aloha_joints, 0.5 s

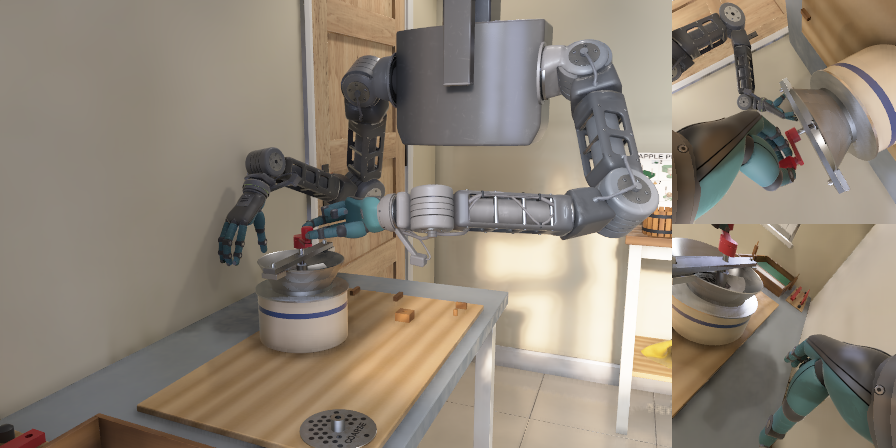R joints -30 10 33 134 35 -75 -15, 332 -414 130, 0 0 -100, 100 0 0, 96, tips 15 -12 123, 21 106 124, 4 106 125, -13 107 122. L joints 37 20 -59 91 111 -38 -154, 493 -156 231, 59 -79 -18, 80 60 -1, 16, tips 16 -32 124, 24 -62 125, 6 -62 125, -10 -43 55. Torso joints 518. Base. Camera 1388 353 449, -87 -45 -19, -45 89 -2
[0.652, 0.344, -1.030, 1.584, 1.945, -0.672, -2.694, 0.16, 0.016, -0.032, 0.124, 0.024, -0.062, 0.125, 0.006, -0.062, 0.125, -0.010, -0.043, 0.055, -0.517, 0.182, 0.573, 2.345, 0.615, -1.317, -0.267, 1.00, 0.015, -0.012, 0.123, 0.021, 0.106, 0.124, 0.004, 0.106, 0.125, -0.013, 0.107, 0.122, 0.518, 0.000, 0.000, 0.000]

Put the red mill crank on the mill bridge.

[0.641, 0.339, -1.028, 1.575, 1.945, -0.674, -2.711, 0.15, 0.016, -0.031, 0.124, 0.024, -0.063, 0.125, 0.006, -0.063, 0.125, -0.010, -0.042, 0.056, -0.517, 0.182, 0.573, 2.345, 0.615, -1.317, -0.267, 1.00, 0.015, -0.012, 0.123, 0.021, 0.106, 0.124, 0.004, 0.106, 0.125, -0.013, 0.107, 0.122, 0.518, 0.000, 0.000, 0.000]
